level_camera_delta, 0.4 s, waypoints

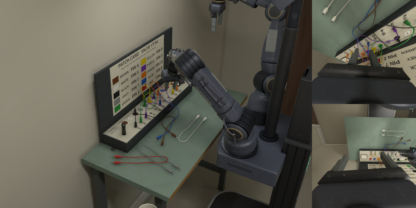R 319 647 1793, 0 100 -1, -43 0 -91, 100. L 73 899 1580, -11 93 35, -96 -1 -28, 32. Base. Camera 1110, 0 53 85, 100 0 0

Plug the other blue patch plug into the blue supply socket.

R500500500 L542475412455536494500 B500500500
